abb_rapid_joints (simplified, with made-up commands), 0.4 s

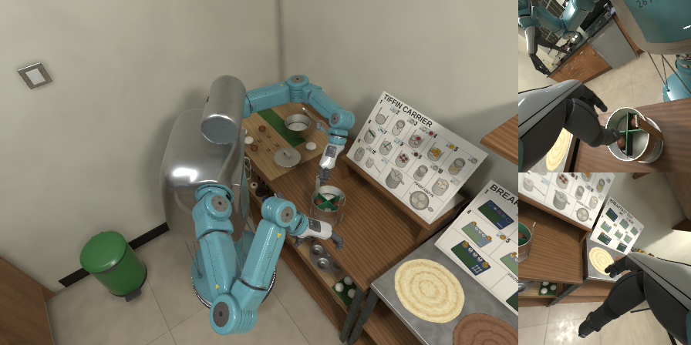R joints 63 74 -15 140 80 -102 53, 401 -313 1052, 0 0 -100, 100 0 0, 96, tips 15 -12 123, 21 106 124, 4 106 125. L joints 101 28 -83 92 118 -70 -53, 464 21 963, 2 -3 -100, 40 92 -2, 26, tips 15 -19 124, 15 -76 125, 6 -44 75. Torso joints 228. Base. Camera 325 -802 1947, -9 65 -75, 100 4 -9
T_ROB_R: MoveAbsJ [63.0,74.5,-15.0,139.9,80.3,-101.6,52.9], v10, fine, tool0;
T_ROB_R: g_MoveTo 96.0;
T_ROB_R: Set_thumb [15.0,-12.0,123.1];
T_ROB_R: Set_index [21.2,105.7,124.2];
T_ROB_R: Set_middle [4.0,106.3,125.3];
T_ROB_L: MoveAbsJ [100.8,27.6,-83.4,92.4,118.1,-70.3,-52.8], v10, fine, tool0;
T_ROB_L: g_MoveTo 25.9;
T_ROB_L: Set_thumb [15.1,-18.8,124.4];
T_ROB_L: Set_index [15.1,-75.9,125.1];
T_ROB_L: Set_middle [6.4,-43.5,74.8];
Set_torso [228.0];
Set_base [0.0,0.0,0.0];

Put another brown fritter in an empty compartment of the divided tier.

T_ROB_R: MoveAbsJ [63.1,74.4,-15.0,139.9,80.2,-101.6,53.0], v10, fine, tool0;
T_ROB_R: Set_index [21.2,105.6,124.3];
T_ROB_L: MoveAbsJ [99.9,47.2,-84.3,111.4,118.5,-68.2,-51.4], v300, fine, tool0;
T_ROB_L: g_MoveTo 31.4;
T_ROB_L: Set_thumb [15.2,-15.1,124.3];
T_ROB_L: Set_index [15.0,-79.1,125.0];
T_ROB_L: Set_middle [6.4,-43.5,74.2];
Set_base [0.0,-0.1,0.0];
